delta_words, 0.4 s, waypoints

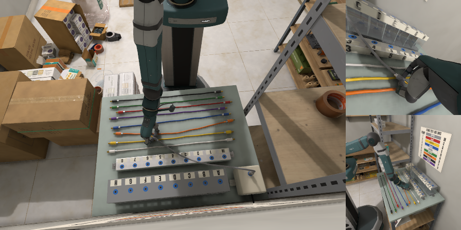R -111 826 283, 16 98 -15, -53 -4 -85, 1, tips 18 34 106, 19 56 108, 6 45 63. Base. Camera 827, -3 90 44, 100 3 0

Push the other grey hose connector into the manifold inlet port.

R left 1 down 1 tipaway 0 open 4t499496500i499508499m500499508
